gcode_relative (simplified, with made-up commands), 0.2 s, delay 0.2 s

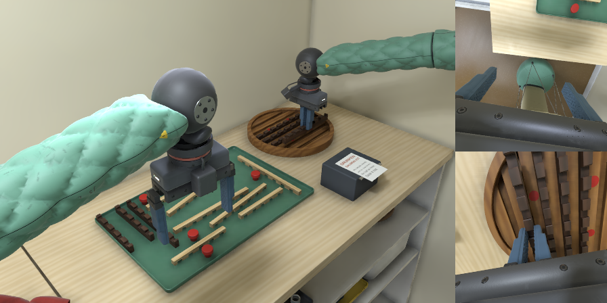R 906 -473 63, 0 0 -100, 99 12 0, 11. L 507 180 298, 0 0 -100, 0 -100 0, 110. Camera 32 442 769, 69 -48 -54, -59 -81 -4

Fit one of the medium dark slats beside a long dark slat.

T1 G91 G1 X0.7 Y0.8 Z-3.0 A0.0 B0.0 C0.0 S0.5
T2 G91 G1 X0.0 Y-0.1 Z0.0
